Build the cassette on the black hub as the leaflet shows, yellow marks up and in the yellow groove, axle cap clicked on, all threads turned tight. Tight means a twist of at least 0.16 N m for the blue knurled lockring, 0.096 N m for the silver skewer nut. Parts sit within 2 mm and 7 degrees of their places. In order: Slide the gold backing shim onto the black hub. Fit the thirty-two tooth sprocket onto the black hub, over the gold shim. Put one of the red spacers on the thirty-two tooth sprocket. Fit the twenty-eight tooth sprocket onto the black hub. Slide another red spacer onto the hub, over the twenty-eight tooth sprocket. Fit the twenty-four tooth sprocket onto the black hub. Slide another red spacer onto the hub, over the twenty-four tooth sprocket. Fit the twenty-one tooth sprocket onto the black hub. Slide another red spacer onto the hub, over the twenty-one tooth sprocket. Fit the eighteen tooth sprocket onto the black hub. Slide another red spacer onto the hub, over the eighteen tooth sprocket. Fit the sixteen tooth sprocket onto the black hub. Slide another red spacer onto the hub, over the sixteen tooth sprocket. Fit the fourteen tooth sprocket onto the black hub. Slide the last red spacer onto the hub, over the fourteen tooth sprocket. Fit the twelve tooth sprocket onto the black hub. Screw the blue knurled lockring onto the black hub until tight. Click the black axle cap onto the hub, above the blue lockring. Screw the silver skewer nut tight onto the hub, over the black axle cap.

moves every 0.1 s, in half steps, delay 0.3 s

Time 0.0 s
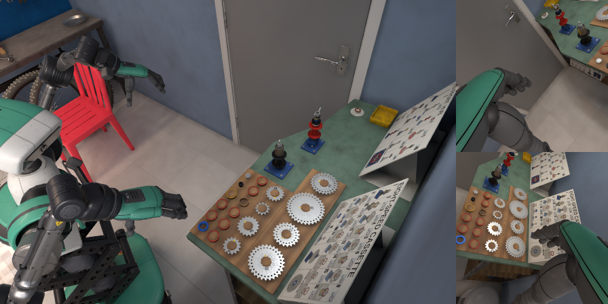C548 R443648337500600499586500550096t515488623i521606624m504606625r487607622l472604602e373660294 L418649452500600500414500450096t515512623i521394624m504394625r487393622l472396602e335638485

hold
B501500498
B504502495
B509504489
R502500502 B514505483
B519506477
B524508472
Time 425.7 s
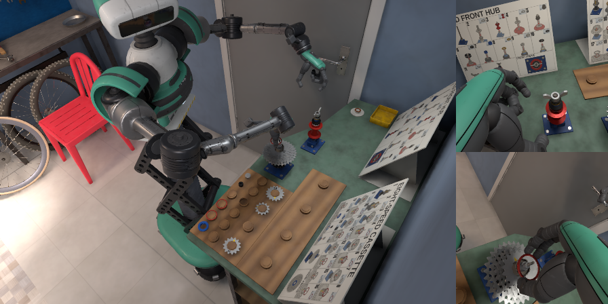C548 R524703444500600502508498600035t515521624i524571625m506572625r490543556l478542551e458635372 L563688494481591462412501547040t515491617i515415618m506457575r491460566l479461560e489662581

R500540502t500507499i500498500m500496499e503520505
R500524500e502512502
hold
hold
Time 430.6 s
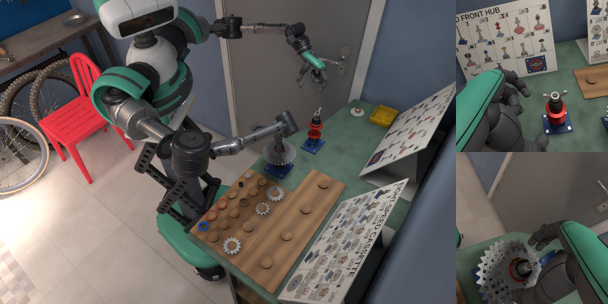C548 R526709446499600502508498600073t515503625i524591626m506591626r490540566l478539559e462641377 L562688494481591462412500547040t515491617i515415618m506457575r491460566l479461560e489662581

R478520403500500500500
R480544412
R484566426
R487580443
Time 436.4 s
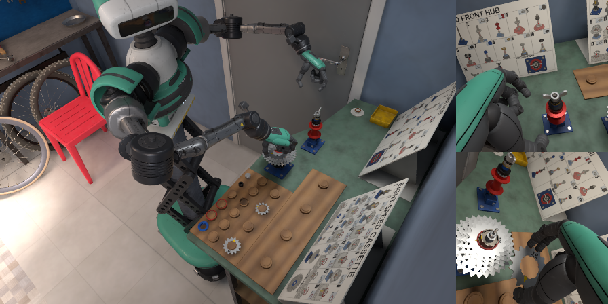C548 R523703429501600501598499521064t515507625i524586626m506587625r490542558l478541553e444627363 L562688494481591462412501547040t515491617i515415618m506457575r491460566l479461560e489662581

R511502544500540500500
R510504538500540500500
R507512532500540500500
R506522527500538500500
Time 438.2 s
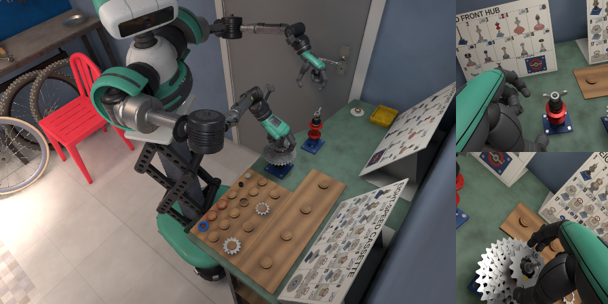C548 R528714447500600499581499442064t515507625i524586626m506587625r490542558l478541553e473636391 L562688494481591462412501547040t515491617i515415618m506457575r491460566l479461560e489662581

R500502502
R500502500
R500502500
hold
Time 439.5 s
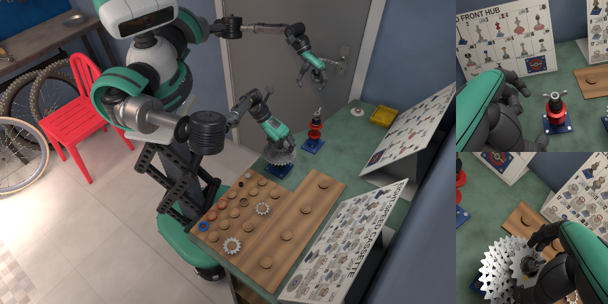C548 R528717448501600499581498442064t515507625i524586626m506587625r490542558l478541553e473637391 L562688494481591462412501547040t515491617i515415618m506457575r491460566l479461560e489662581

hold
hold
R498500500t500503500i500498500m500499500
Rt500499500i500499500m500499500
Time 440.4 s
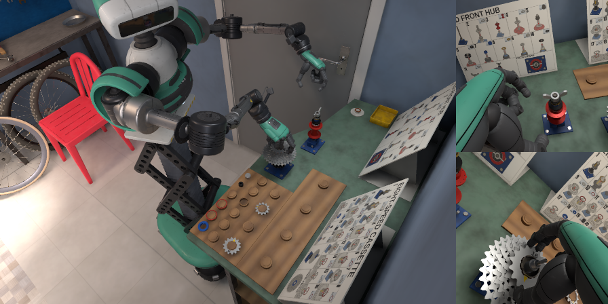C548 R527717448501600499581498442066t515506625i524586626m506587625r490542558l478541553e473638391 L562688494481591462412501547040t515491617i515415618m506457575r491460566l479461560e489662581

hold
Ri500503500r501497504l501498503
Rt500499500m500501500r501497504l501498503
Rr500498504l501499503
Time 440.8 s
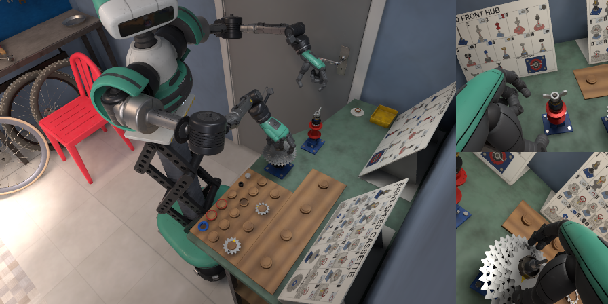C548 R527717448501600499581498442073t515503625i524590626m506591625r490542558l478541553e473638391 L562688494481591462412501547040t515491617i515415618m506457575r491460566l479461560e489662581

Rr500500502
Rr500500502l500500502
Rr500501501
Rr500501501
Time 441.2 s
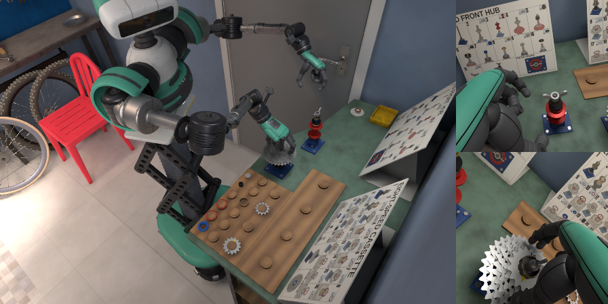C548 R527717448501600499581498442077t515501625i524593626m506593625r490539563l479539557e473638391 L562688494481591462412501547040t515491617i515415618m506457575r491460566l479461560e489662581

R500492500500496500500t500505500i500496500m500494500r500501501l500500501
R500478500500488500500t500510500i500490500m500489500
R498462500500478500500t500511500i500489500m500489500
R496448499500468500500t500504500i500499500m500498500e479462468
R493446495500464500500t501515499i499494500m500493499r500500498l500501498e472458461
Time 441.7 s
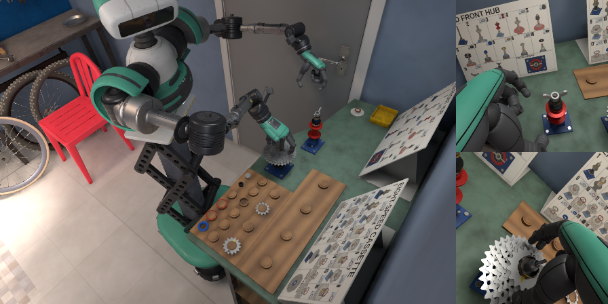C548 R528716448501600499582498443072t515503625i524591626m506590625r490540565l479539559e473638391 L562688494481591462412500547040t515491617i515415618m506457575r491460566l479461560e489662581

R484450487500462500500t500502500i500498500m500499500r500500501l500501500e464462451
R475464480500460500500t501507499i500494499m500495499r500500499l501500500e453474443
R468476474500460500500t500495500i500501500m500502501r500500501e448480445
R460488471500460500500i500501500l500500501
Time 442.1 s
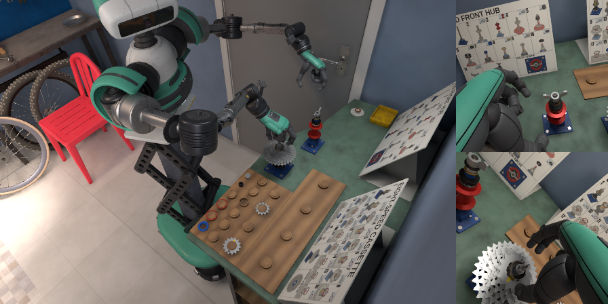C548 R527707447502600499592498460056t515512625i524584626m506583625r490540565l478539559e469631385 L562688494481591462412501547040t515491617i515415618m506457575r491460566l479461560e489662581

R453496466500460502500
R448500459500460502500
R441506456502462500500
R442508458502462500500e410502444
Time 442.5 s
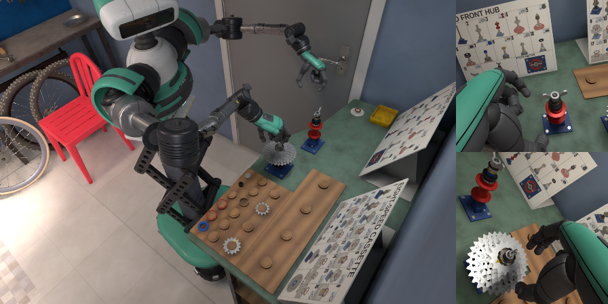C548 R519702442502600499600498491052t515514624i524581626m506581626r490540566l479539560e458627374 L562688494480591462412500547040t515491617i515415618m506457575r491460566l479461560e489663581

R446512460500460500500e416500457
R453514466500460502500e424502467
R457518468500462502500e426520471
R459518469500462502500e423532473
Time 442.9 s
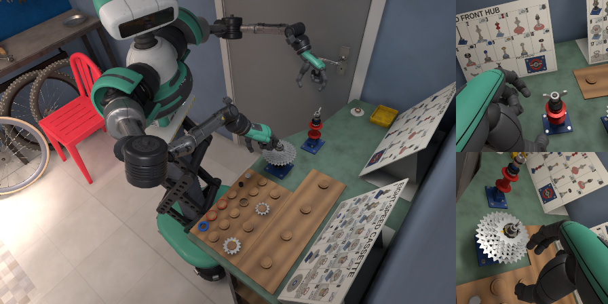C548 R508703433502600500598498519053t515513624i524581626m506581626r490540566l478539560e441627362 L562688494481591462412501547040t515491617i515415618m506457575r491460566l479461560e489662581

R455524466500460500500e420538479
R453524464500460500500e421534485
R452526461500460500500e427526490
R451524463500460500500e434518495
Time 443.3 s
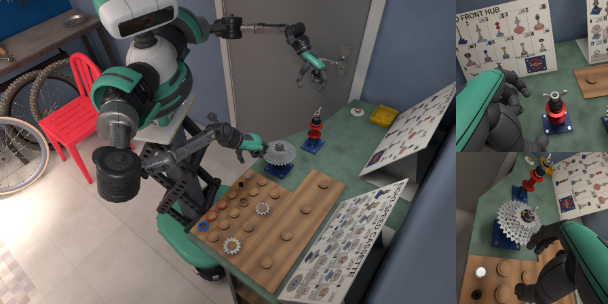C548 R499707427501600501589498546053t515513624i524581626m506581626r490540566l478539560e425631355 L562688494480591462412500547040t515491617i515415618m506457575r491460566l479461560e489662581

R453524464500460500500e443518501
R453526464500460502500e449518502
R453524464500460500500e457512503
R453524466500460500500
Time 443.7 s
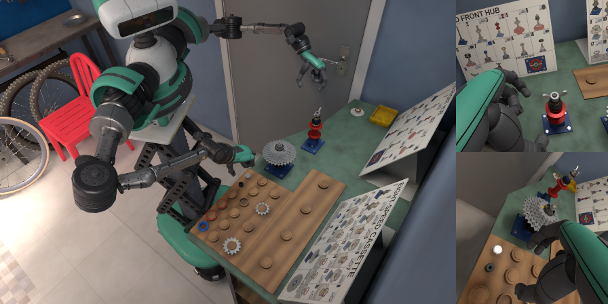C548 R488712419502600501573498569053t515513624i524581626m506581626r490540566l478539560e410636353 L562688494481591462412501547040t515491617i515415618m506457575r491460566l479461560e489662581

R457524466500460500500
R462524471498458502500
R469522477498458502500
R473528481500460500500
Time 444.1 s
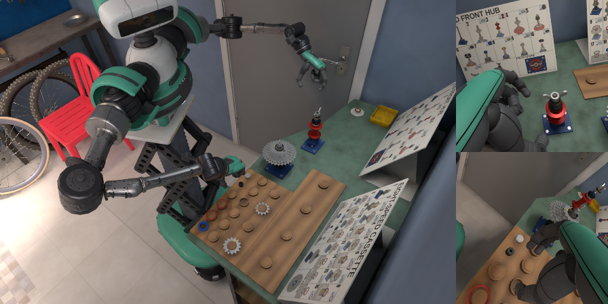C548 R479717412501600502551498586053t515513624i524581626m506581626r490540566l478539560e400639354 L562688494481591462412501547040t515491617i515415618m506457575r491460566l479461560e489662581

R471542479500460500500
R473552479500462502500
R480558485500462502500
R489552492500468500500
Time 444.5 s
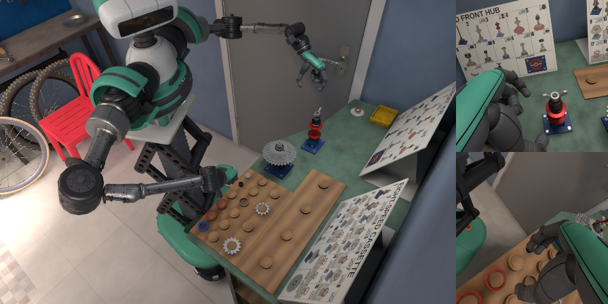C548 R472723408501600502524498597053t515513624i524581626m506581626r490540566l478539560e399640354 L562688494481591462412501547040t515491617i515415618m506457575r491460566l479461560e489662581

R494540497498476500500
R498522500498486500500
R500510500
hold
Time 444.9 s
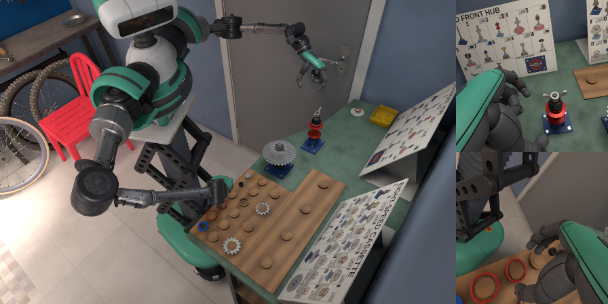C548 R469734405500600502500498600053t515513624i524581626m506581626r490540566l478539560e407641353 L562688494481591462412501547040t515491617i515415618m506457575r491460566l479461560e489662581

R500500500500500500500
hold
hold
R500512500
R500526500
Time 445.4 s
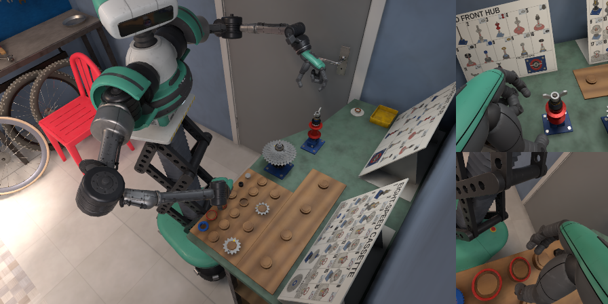C548 R468736405500600502495498600053t515513624i524581626m506581626r490540566l478539560e410642354 L562688494481591462412501547040t515491617i515415618m506457575r491460566l479461560e489662581

R498528502500500498500
R500522502
R500518500
R500514500
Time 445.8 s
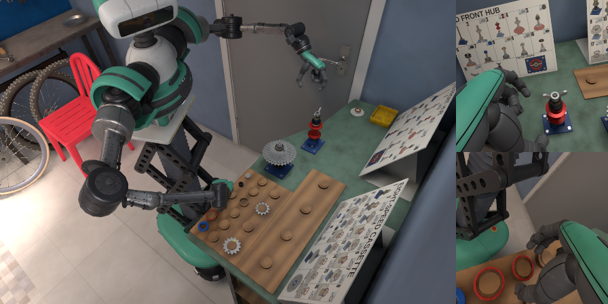C548 R468739405500600502495498600053t515513624i524581626m506581626r490540566l478539560e412643354 L562688494481591462412501547040t515491617i515415618m506457575r491460566l479461560e489662581

hold
hold
hold
R500500500t500506500i500494500m500494500
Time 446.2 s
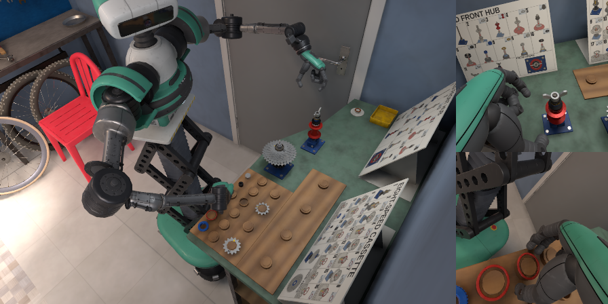C548 R468743405501600502495498600053t515513624i524581626m506581626r490540566l478539560e413644354 L562688494481591462412501547040t515491617i515415618m506457575r491460566l479461560e489662581

Rt500511500i500489500m500488500
Rt500504500i500498500m500498500l500500499
Rt500508499i500497499m500497499r500500498l501500498
Rt500498500i500496500r499500500l501500500
Rt500502499i500495499m500495499
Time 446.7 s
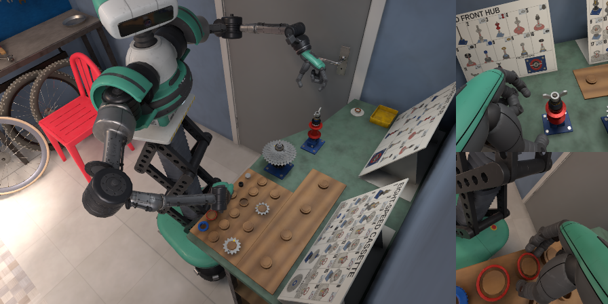C548 R468743405501600502495498600039t515520624i524574626m506574626r490540566l478539560e413644354 L562688494481591462412501547040t515491617i515415618m506457575r491460566l479461560e489662581

Rt500506499i499495499m500494499r500501499l500500499
Rt501511498r500500497l500500497
Rt501508499i500499500
Rt501508499i500498500r500500497l501500497
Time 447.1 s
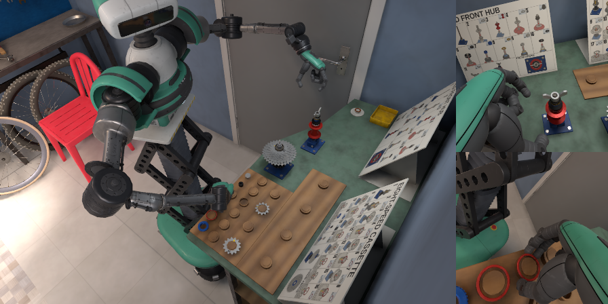C548 R468743405501600502495498600038t515519624i524571625m506573625r490540566l479539560e413644354 L562688494481591462412501547040t515491617i515415618m506457575r491460566l479461560e489662581

Rr500500497
Rt500507499l501501498
Rr500500497l500500498
hold
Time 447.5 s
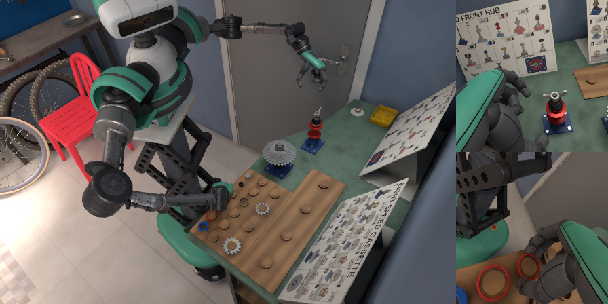C548 R469743405501600502495498600036t515521624i524572625m506573625r490540562l479539556e413644354 L562688494481591462412501547040t515491617i515415618m506457575r491460566l479461560e489662581

Rr500501498l500500498
R500496500
R500488500
R500474500r500501499l500501499
R500460500
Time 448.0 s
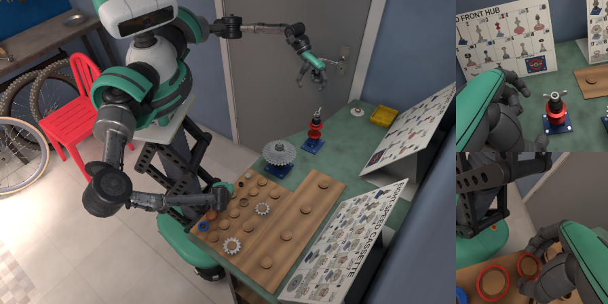C548 R468743405501600502495498600036t516521624i524572625m506573625r490540558l479540553e413644354 L562688494481591462412501547040t515491617i515415618m506457575r491460566l479461560e489662581

R502440502
R509418508r499501499l500501499
R525412518500500502500
R549422535t500509499i500496500m500495499
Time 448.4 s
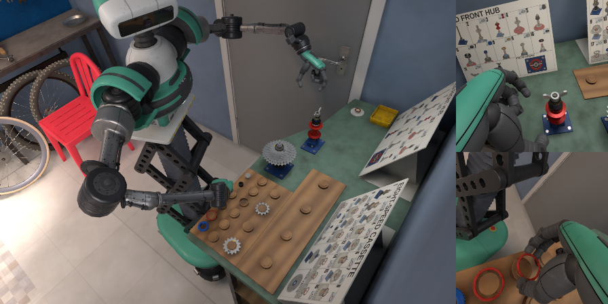C548 R468738405501600502495498600036t516521624i524572625m506573625r490541557l478541552e411643354 L562688494481591462412500547040t515491617i515415618m506457575r491460566l479461560e489662581

R567438550t500510498r500501499
R578450556m500494498e584480506
R581454558t500508498
R581454558t500506499i499497499m500495499
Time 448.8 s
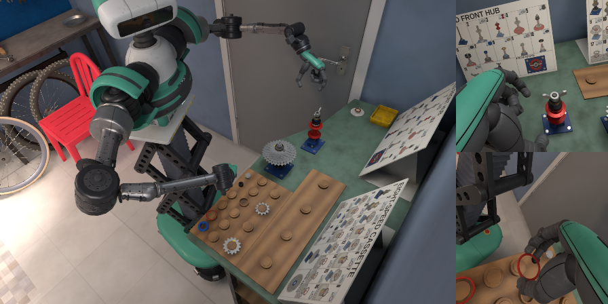C548 R475720410501600501495499600036t515521624i524571626m506573625r490542556l478542551e409640353 L562688494481591462412501547040t515491617i515415618m506457575r491460566l479461560e489662581

R579454560
R579456560500500500500t500508499
R581462560t500510498
R583468561t500511498i500496499m500494498e584484544
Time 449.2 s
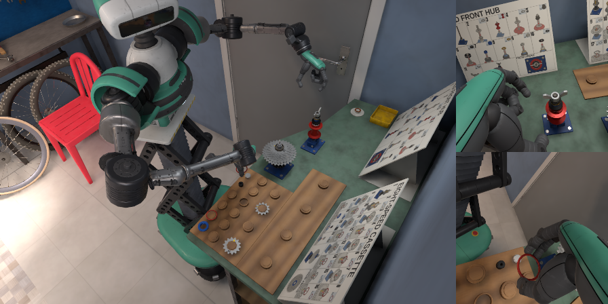C548 R492711422500600501495499600036t515521624i524571625m506572625r490543556l478542551e428636356 L562688494481591462412500547040t515491617i515415618m506457575r491460566l479461560e489662581

R583478563
R585486563t500511498i499495499m500493498
R578502558
R565514547
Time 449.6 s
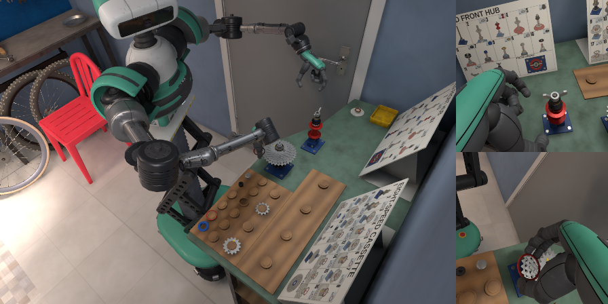C548 R509703434499600501495499600036t515521624i524571625m506572625r490543556l478542551e446634364 L562688494481591462412500547040t515491617i515415618m506457575r491460566l479461560e489662581

R545530534e543514544
R525542518
R513546506
R504544501t501508499i500497500m500495499
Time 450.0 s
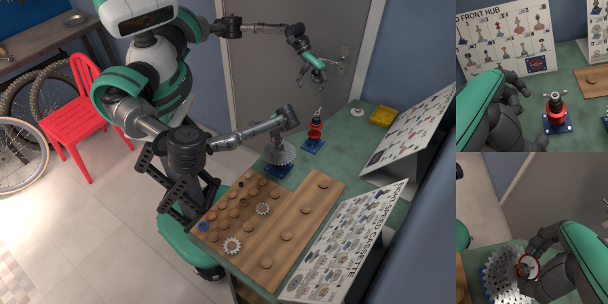C548 R523703444499600502495498600035t515521624i523571625m506572625r490543556l478542551e461636376 L562688494481591462412500547040t515491617i515415618m506457575r491460566l479461560e489662581

R500532500498500500500
hold
R500502500
hold
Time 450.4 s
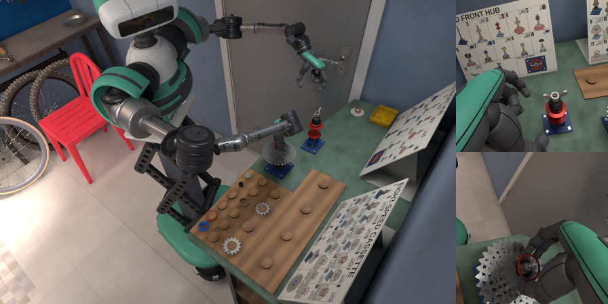C548 R527712447499600502495498600036t515521624i524571625m506572625r490543556l478542551e465640380 L562688494481591462412501547040t515491617i515415618m506457575r491460566l479461560e489662581

hold
R498502500502500500500
R498504500504500501500
R498506500
hold
